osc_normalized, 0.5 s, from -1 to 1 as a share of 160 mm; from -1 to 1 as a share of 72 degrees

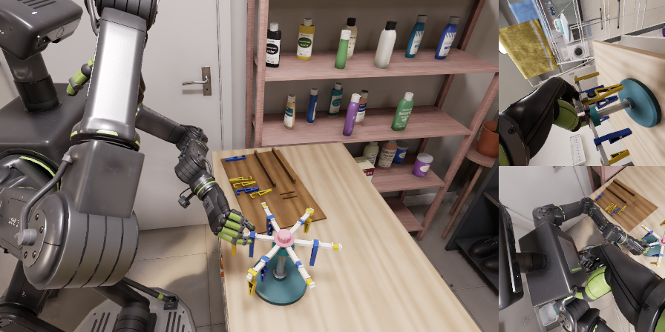R 173 -93 526, -82 1 -57, 42 68 -60, 49, tips 15 15 124, 21 79 125, 4 79 125, -12 80 122, -27 82 110. L 459 -95 169, 88 -14 -46, 15 99 -1, 14, tips 15 -26 124, 15 -67 125, 7 -45 67, -10 -41 61, -22 -40 55. Base. Camera 437 -623 759, 3 81 -59, 100 -2 2

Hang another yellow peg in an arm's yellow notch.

[0.000, 0.000, 0.000, 0.000, 0.000, 0.000, -0.03, 0.000, 0.000, 0.000, 0.000, 0.000, 0.000, 0.000, 0.000, 0.000, 0.000, 0.000, 0.000, 0.000, 0.000, 0.000, 0.002, 0.062, 0.114, 0.002, 0.007, 0.000, 0.72, 0.000, 0.000, 0.000, 0.000, 0.000, 0.000, -0.007, 0.013, 0.035, 0.000, 0.001, 0.017, -0.001, 0.001, 0.009, 0.000, 0.000, 0.000]
